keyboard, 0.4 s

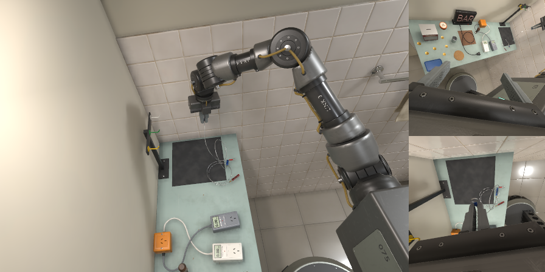R -87 780 688, -11 99 0, 97 11 23, 5. L 174 582 -162, -43 73 53, 44 -35 83, 110. Base. Camera 1065, -9 79 61, 99 11 0

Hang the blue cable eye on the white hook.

R> a41 r16 w13 i6 q23 j4 x5
